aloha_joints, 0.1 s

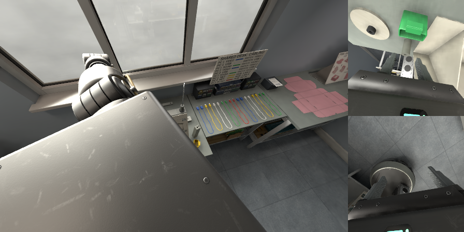R joints 14 48 -118 80 7 -31 150, 59 -401 654, 0 0 -100, -71 -71 1, 110. L joints 18 78 -125 85 4 34 -19, -48 495 851, -24 -63 -74, 93 -36 0, 52. Torso joints 926. Base. Head 55 57. Camera 91 58 1609, 32 45 -84, 82 -58 0
[0.310, 1.354, -2.179, 1.484, 0.065, 0.585, -0.326, 0.47, 0.250, 0.832, -2.056, 1.403, 0.130, -0.546, 2.610, 1.00, 0.926, 0.000, 0.000, 0.000, 0.957, 0.988]

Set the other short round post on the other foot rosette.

[0.290, 1.337, -2.172, 1.471, 0.089, 0.592, -0.307, 0.47, 0.250, 0.831, -2.056, 1.402, 0.128, -0.546, 2.611, 1.00, 0.926, 0.000, 0.000, 0.000, 0.957, 0.988]
